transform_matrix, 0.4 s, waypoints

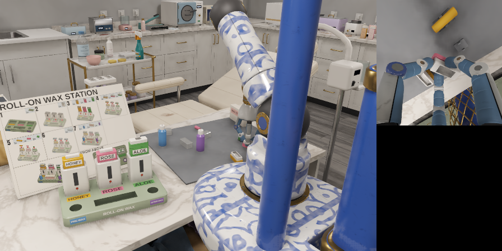R 427 -299 67, -1 0 -100, -98 -22 1, 23, tips 0 -19 145, 17 9 146, -17 9 146. Base. Camera -368 572 622, 74 -55 -39, -59 -81 1
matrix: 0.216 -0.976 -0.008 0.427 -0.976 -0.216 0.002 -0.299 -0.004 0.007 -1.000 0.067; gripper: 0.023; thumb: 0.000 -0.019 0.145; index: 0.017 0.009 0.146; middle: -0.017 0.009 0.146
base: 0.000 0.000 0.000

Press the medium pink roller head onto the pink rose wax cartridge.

matrix: 0.242 -0.970 -0.010 0.426 -0.970 -0.242 0.003 -0.289 -0.005 0.009 -1.000 0.082; gripper: 0.008; thumb: 0.000 -0.013 0.143; index: 0.006 0.004 0.141; middle: -0.006 0.003 0.141
